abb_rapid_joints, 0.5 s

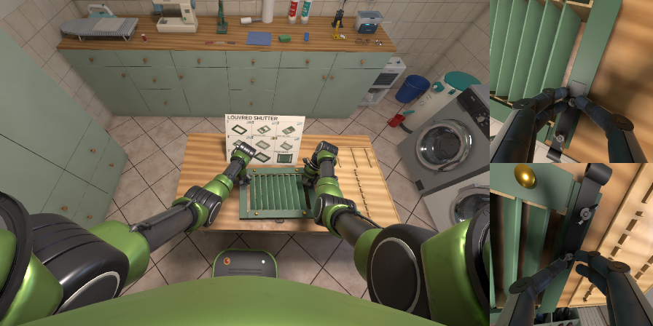R joints 15 23 52 15 -101 54, 516 -354 67, -10 -27 -96, 42 -88 21, 11, tips 0 -15 146, 12 14 147, -12 13 146. L joints -25 27 46 -16 -98 -55, 506 17 66, -14 -24 -96, -25 95 -21, 11, tips 0 15 145, 12 -13 147, -12 -14 147. Torso joints 830. Base. Camera 101 0 998, 49 1 -87, 2 -100 0
T_ROB_R: MoveAbsJ [15.4,23.0,52.0,15.0,-100.7,54.0], vmax, fine, tool0;
T_ROB_R: g_MoveTo 11.3;
T_ROB_R: Set_thumb [0.0,-15.1,145.6];
T_ROB_R: Set_index [11.5,13.6,146.8];
T_ROB_R: Set_middle [-11.5,13.1,146.3];
T_ROB_L: MoveAbsJ [-24.5,26.7,46.0,-16.1,-97.9,-54.6], vmax, fine, tool0;
T_ROB_L: g_MoveTo 11.0;
T_ROB_L: Set_thumb [0.0,14.6,145.4];
T_ROB_L: Set_index [11.5,-13.3,146.6];
T_ROB_L: Set_middle [-11.5,-13.6,146.7];
Set_torso [830.0];
Set_base [0.0,0.0,0.0];

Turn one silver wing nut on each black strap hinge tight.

T_ROB_R: MoveAbsJ [21.2,19.3,57.8,30.8,-77.5,108.4], vmax, fine, tool0;
T_ROB_R: g_MoveTo 10.7;
T_ROB_R: Set_thumb [0.0,-13.2,145.7];
T_ROB_R: Set_index [11.5,14.0,147.1];
T_ROB_R: Set_middle [-11.5,12.6,146.4];
T_ROB_L: MoveAbsJ [-30.1,21.8,53.8,-31.5,-73.9,-110.6], vmax, fine, tool0;
T_ROB_L: g_MoveTo 10.5;
T_ROB_L: Set_thumb [0.0,13.8,146.2];
T_ROB_L: Set_index [11.5,-13.1,146.8];
T_ROB_L: Set_middle [-11.5,-13.1,146.8];
